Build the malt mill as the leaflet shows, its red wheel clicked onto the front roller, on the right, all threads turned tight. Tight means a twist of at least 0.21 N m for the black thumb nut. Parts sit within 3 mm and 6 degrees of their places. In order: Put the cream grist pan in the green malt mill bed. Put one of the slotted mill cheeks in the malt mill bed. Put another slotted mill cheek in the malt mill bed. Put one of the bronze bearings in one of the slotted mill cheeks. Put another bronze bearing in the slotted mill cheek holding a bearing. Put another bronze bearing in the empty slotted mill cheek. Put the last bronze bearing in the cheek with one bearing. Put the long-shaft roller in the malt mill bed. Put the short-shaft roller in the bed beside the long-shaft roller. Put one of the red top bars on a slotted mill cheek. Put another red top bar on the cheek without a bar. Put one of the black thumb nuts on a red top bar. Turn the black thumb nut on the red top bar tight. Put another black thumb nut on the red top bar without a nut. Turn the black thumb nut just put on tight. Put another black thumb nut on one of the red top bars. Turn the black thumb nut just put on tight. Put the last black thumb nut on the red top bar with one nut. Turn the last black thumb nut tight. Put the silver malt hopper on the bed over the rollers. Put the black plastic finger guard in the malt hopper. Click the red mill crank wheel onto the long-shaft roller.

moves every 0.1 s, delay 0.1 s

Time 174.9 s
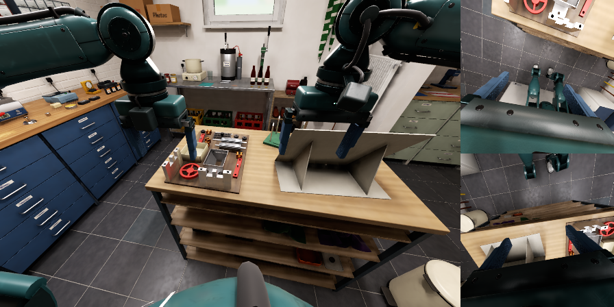C537 R545547320500600501401500511110e608505281 L467552325501600500599499488110e397510298 E506537

hold
R500497500 L500497500
R500490500e500491500 L500490500e500491500
R500482500e500482500 L500482500e500482500
R500476500e500477500 L500476500e500477500
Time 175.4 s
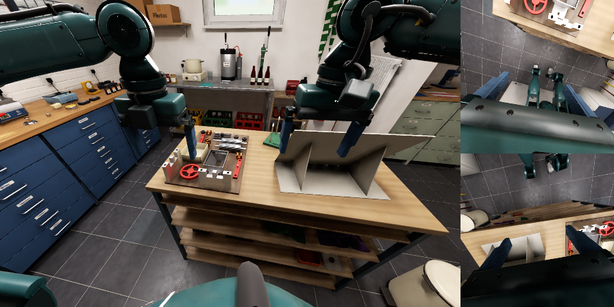C537 R545546320500600501401500511110e608506281 L467551325501600500599499488110e397511298 E506537

R500475500e499477500 L500475500e501477500
R500477500e499478500 L500477500e500478500
R500482500e500480500 L500482500e500480500
R500489500e501485500 L500489500e499485500
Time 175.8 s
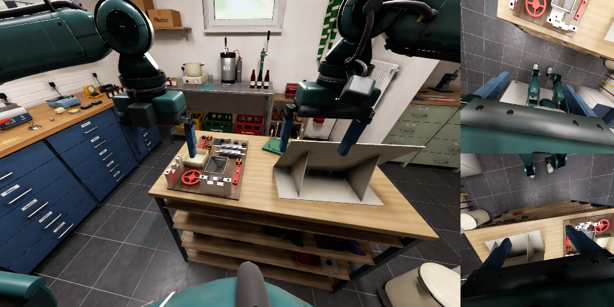C537 R545545320500600501401500511110e608505281 L467551325501600500599499488110e397511298 E506537

hold
hold
hold
hold
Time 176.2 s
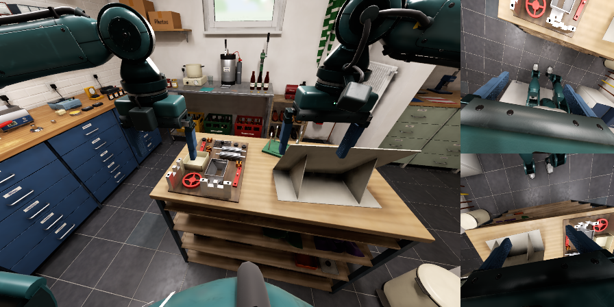C537 R545547320500600501401500511110e608505281 L467552325501600500599499488110e397510298 E506537

hold
hold
B501502501
B502504502
R499500500 B502507503
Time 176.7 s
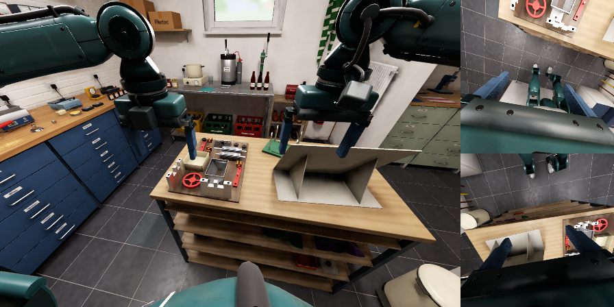C537 R545547320500600501401499511110e608505281 L467552325500600500599500488110e397510298 E506537

B503509503
B504511504
B505513505
B506516506
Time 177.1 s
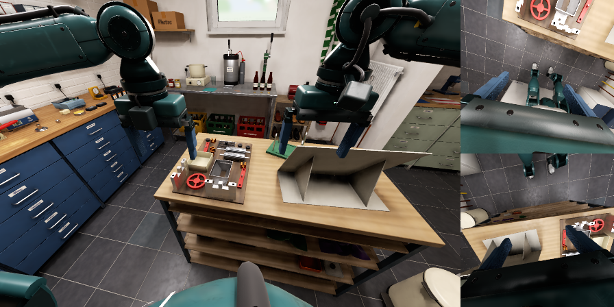C537 R545547320500600501401500511110e609505280 L467552325501600500599500488110e398510298 E506537

B506518507
B507519508
B508521508
B509523509
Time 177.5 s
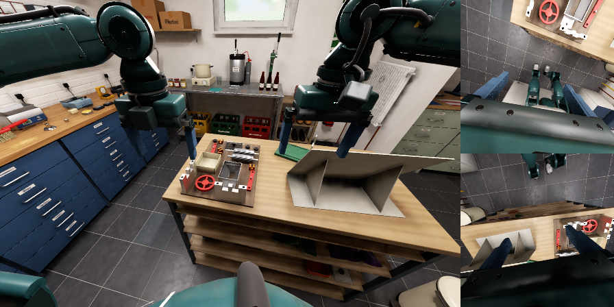C537 R545547320500600501401500511110e609505280 L467552325501600500599499488110e398510298 E506537

B509525510
B509527511
B510529511
B511530511
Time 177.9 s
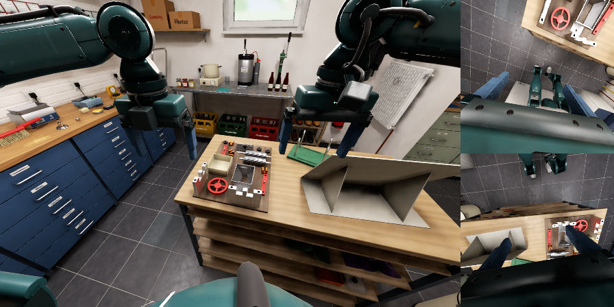C537 R545547320500600501401500511110e610505280 L467552325501600500599499488110e399510298 E506537

B512531512
B512533513
B512535514
B513536514
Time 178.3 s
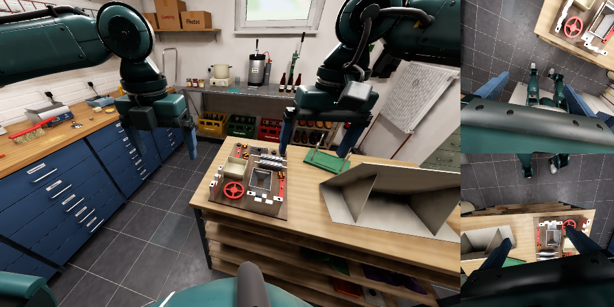C537 R545547320500600501401500511110e610505279 L467552325501600500599500488110e399510298 E506537

B513536514
B513537515
B514538515
B514539515
